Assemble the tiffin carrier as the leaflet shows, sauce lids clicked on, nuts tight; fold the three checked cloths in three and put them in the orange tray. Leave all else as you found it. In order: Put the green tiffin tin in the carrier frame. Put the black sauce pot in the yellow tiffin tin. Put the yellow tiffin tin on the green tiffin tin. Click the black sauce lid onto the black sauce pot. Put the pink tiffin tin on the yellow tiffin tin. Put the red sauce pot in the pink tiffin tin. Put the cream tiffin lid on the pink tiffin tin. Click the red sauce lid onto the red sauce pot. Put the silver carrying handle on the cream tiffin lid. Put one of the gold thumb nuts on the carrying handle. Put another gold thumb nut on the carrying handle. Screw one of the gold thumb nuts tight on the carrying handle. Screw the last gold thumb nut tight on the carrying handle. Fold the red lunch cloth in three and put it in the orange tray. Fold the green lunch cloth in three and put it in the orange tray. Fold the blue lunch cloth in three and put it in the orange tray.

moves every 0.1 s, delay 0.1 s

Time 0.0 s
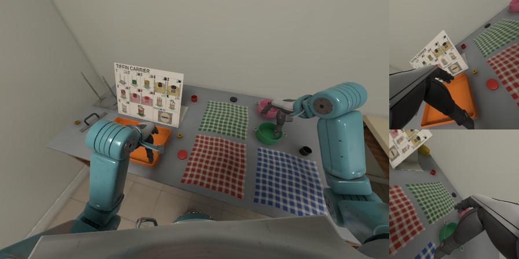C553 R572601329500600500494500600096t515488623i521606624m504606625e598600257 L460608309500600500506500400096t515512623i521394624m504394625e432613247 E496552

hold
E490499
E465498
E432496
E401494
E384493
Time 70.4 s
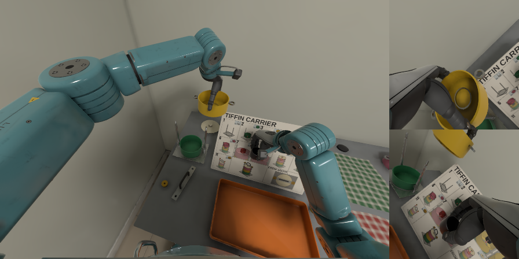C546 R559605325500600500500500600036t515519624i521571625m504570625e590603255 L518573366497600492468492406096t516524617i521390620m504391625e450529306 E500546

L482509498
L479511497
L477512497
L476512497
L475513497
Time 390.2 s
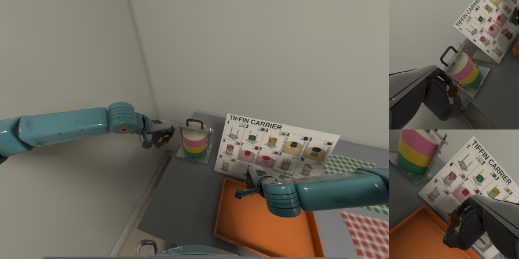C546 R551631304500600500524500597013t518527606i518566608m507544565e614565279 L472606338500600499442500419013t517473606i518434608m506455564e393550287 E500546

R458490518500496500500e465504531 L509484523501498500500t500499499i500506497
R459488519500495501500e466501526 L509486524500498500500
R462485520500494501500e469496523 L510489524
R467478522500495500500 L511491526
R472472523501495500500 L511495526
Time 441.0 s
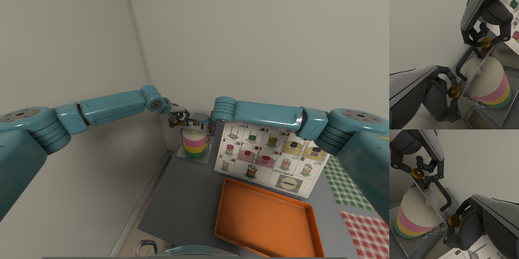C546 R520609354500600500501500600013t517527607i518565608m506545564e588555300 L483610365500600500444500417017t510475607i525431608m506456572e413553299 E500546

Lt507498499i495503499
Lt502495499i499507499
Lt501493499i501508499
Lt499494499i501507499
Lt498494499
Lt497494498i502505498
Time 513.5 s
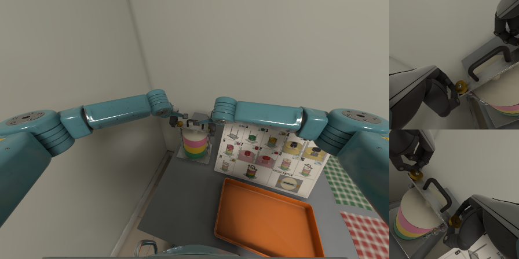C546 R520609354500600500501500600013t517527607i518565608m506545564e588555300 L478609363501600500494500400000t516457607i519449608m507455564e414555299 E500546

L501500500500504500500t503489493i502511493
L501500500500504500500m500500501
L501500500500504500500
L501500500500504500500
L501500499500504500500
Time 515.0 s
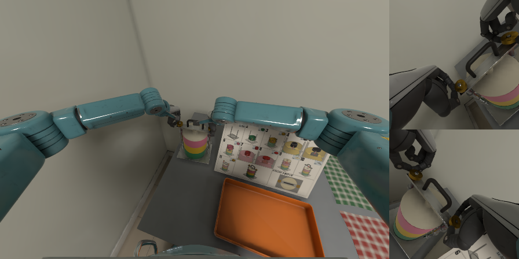C546 R520609354500600500501500600013t517527607i518565608m506545564e588555300 L478609364501600499472500404000t516457607i520449608m507455565e411555298 E500546

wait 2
Lt502492494i501508494m500500501
Lt501504500i500494499m500501504
Lt499519501i498479500m500501508
L501500500t499525501i497475501m500501508
Lt499520501i497477500
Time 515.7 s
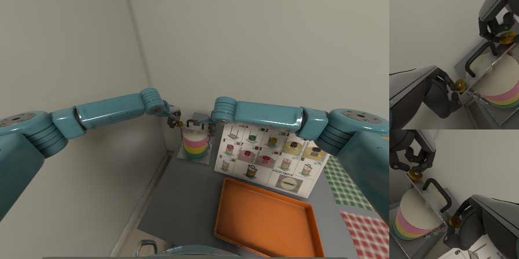C546 R520609354500600500501500600013t517527607i518565608m506545564e588555300 L478609363501600499471500404005t516467607i519437608m507457571e411555297 E500546

Lt500512501i497489499
Lt499505499i498497499
Lt499503499i499500500
Lt500501499i500501500
hold
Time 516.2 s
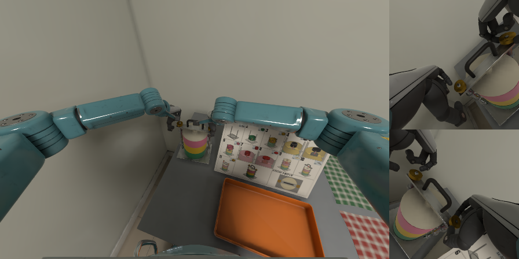C546 R520609354500600500501500600013t517527607i518565608m506545564e588555300 L478609363501600500471500404030t516484607i516422607m507457574e411555298 E500546

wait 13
L500500500500503500500
L500500500500506500500
L500500501500507500500
L500500501500507500500
L500500500500507500500
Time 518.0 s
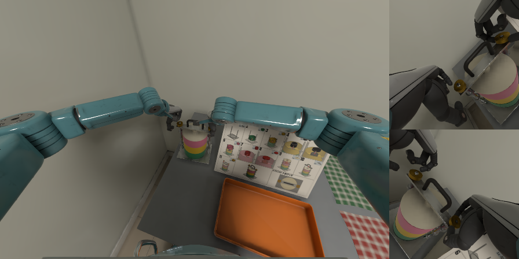C546 R520609354500600500501500600013t517527607i518565608m506545564e588555300 L478609364500600499463500407030t516484607i516422607m507457574e411555297 E500546

L499500500500507499500
L499500500500507499500
L500500500500507500500
L500500500500507500500
L500500501500507500500
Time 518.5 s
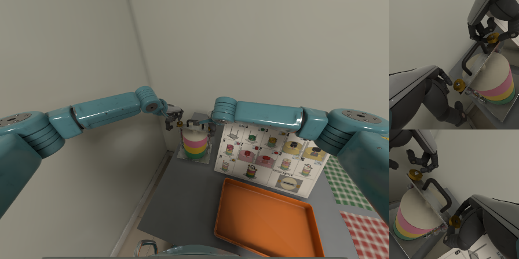C546 R520609354500600500501500600013t517527607i518565608m506545564e588555300 L478609364501600500451500413030t516484607i516422607m507457574e409555297 E500546

L499501500500507500500
L500500500501506500500
hold
L500500500500501500500
hold
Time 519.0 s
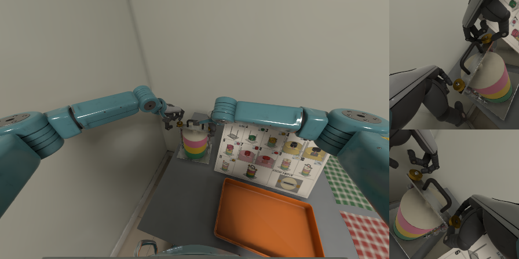C546 R520609354500600500501500600013t517527607i518565608m506545564e588555300 L478609364501600500444501417030t516484607i516422607m507457574e409555297 E500546

hold
Lt500498499i500503500
Lt501495499i501505500
hold
Lt501496500i501505500
Lt500497500i500505500
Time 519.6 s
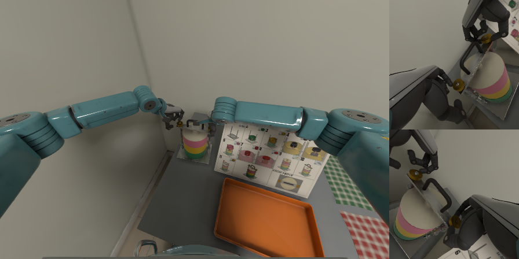C546 R520609354500600500501500600013t517527607i518565608m506545564e587555300 L478609364501600500444500417023t516480606i517427607m507457574e409555297 E500546

Lt500498500i500505500
Lt500498500i500505500
Lt501498500i501505500
Lt501497500i501505500
Lt501496500i501505500
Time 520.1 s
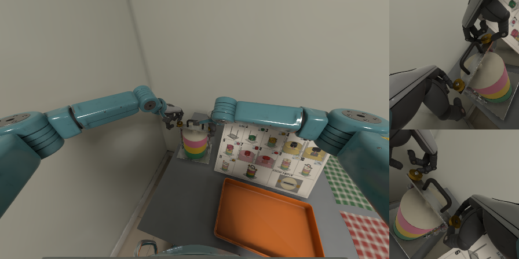C546 R520609354500600500501500600013t517527607i518565608m506545564e587555300 L478609364501600500444500417016t517476606i518434607m507457574e409555297 E500546

Lt500496500i500505500
Lt500496500i499499500
L500500500t500496500
Li500498500
Lt500496500
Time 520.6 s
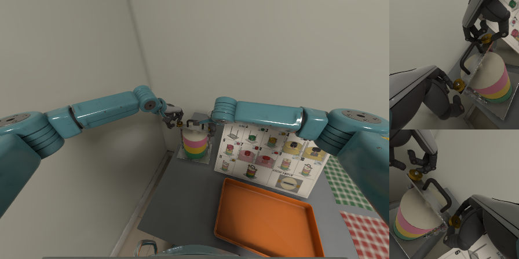C546 R520609354500600500501500600013t517527607i518565608m506545564e588555300 L478609364501600500444500417009t517470606i517435608m507457574e409555297 E500546

Lt500496500
hold
hold
Lt500498500
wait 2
Lt500498500
Lt500502499i500502499
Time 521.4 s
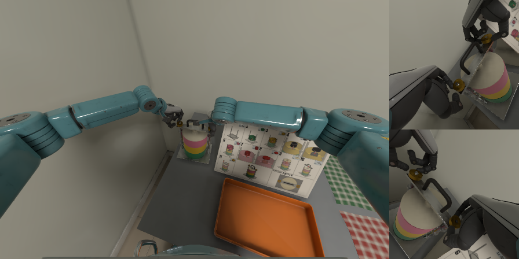C546 R520609354500600500501500600013t517527607i518565608m506545564e588555300 L478609364501600500444500417004t517464606i518435608m507457574e409555297 E500546

Lt501497497i501507497m500500498
Lt501491494i502513494m500500497
Lt502486492i503515492m500500497
Lt502489494m500500497
Lt501492497i502511494m500500497
L501499499m500500497
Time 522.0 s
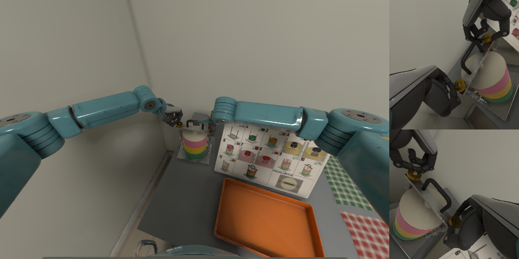C546 R520609354500600500501500600013t517527607i518565608m506545564e588555300 L478609364501600500444500417000t518456601i519444604m507457570e409555296 E500546

Lt501492497i502510496m500500497
Lt499504504i499496503m499500505
Li500498502
Lt501498499i501504498m500500504
Lt502490494i502512494m500500498
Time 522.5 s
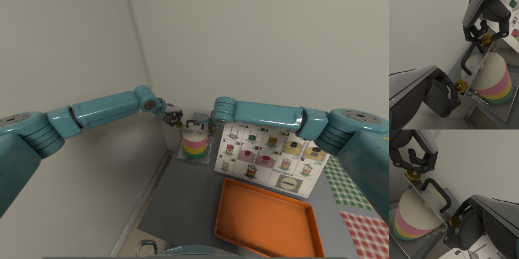C546 R520609354500600500501500600013t517527607i518565608m506545564e588555300 L478609364501600500444500417000t518458605i519444607m506457573e409555297 E500546

Lt503487491i503514492
Lt502487492i502513492m500500497
Li501513492m500500497
L500500500m500500497
Lt503487492m500500497
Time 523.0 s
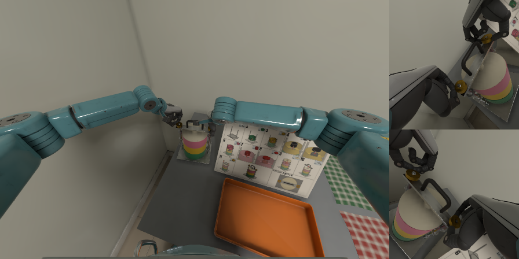C546 R520609354500600500501500600013t517527607i518565608m506545564e588555300 L478609364501600500444500417000t517456604i519447606m506457569e409555297 E500546

Lt503486491i503513491m500500497
Li503514491m500500497
hold
Lm500499498
Lt503485490
hold
Li503514490m500499499
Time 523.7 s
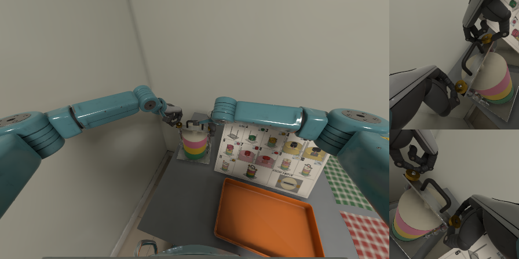C546 R520609354500600500501500600013t517527607i518565608m506545564e588555300 L478609364501600500444500417000t517455605i519447607m506455563e409555297 E500546

Lt503488493i503512493
Lt502492495i502508495m500499498
Lt502494496i501507496m500499499
Lt502493496i501507496
Lt501492495i500509495
Lt502493496i501507496
Lt502494496
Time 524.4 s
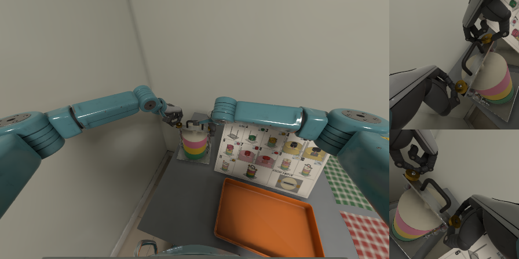C546 R520609354500600500501500600013t517527607i518565608m506545564e588555300 L478609364501600500444500417000t518455606i521448608m506454562e409555297 E500546

Li500507496m500501501
Lt502494496i501507496m500501502
Lt502495497i501506497
hold
Lm500500501
hold
Lt502494496i501506496
L500500500500501500500t503493495i502507495
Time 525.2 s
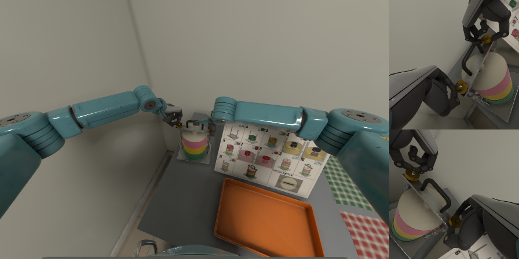C546 R520609354500600500501500600013t517527607i518565608m506545564e588555300 L478609364501600500444500417000t516456606i519447608m506455564e409555297 E500546

L500500501500503500500t503490494i502509494
L500500500500500500500t503489493i502510493m500500499
L500500499500498500500
hold
L500500500
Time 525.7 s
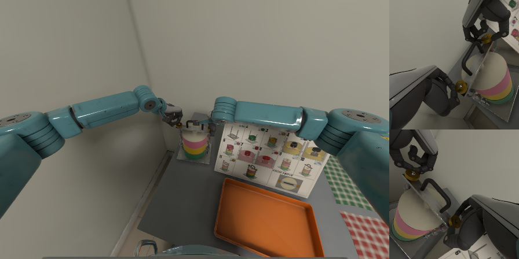C546 R520609354500600500501500600013t517527607i518565608m506545564e587555300 L478609364501600500444500417000t517456606i519448608m506455563e409555297 E500546

hold
Lt503490494i502510494
Lt501500498i500501497m500500503
Lt500516502i498485500m500501506
Lt499524502i497477500m500501509
Lt499525502i497481501
Lt499515501i498487500m500500505
Lt499507499
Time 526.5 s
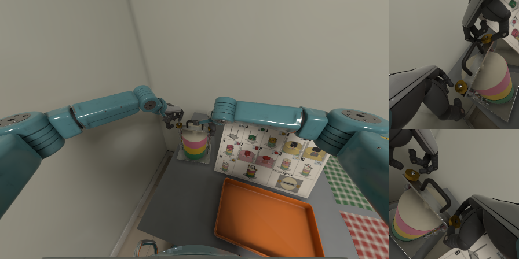C546 R520609354500600500501500600013t517527607i518565608m506545564e587555300 L478609364501600500444500417025t515481608i516425608m506457573e409555297 E500546

Lt500503499m500500502
hold
Lt501501500
hold
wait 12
L500500500500497500500
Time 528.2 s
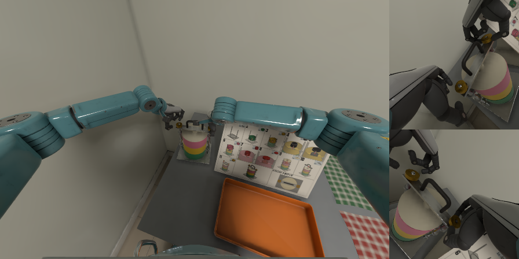C546 R520609354500600500501500600013t517527607i518565608m506545564e587555300 L478609364501600500444500417030t516484607i516422608m506457574e409555297 E500546

L500500500500494500500
L500500500500492500500
L500500500500492500500
L500500500500492500500
L500500500500492500500
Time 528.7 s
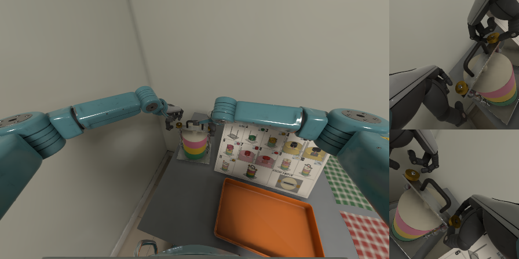C546 R520609354500600500501500600013t517527607i518565608m506545564e587555300 L478609364501600500454500411030t516484607i516422608m506457574e410555297 E500546

L500500500500492500500
L500500500500492500500
L500500500500492500500
L500500499500492500500
L500500499500492500500
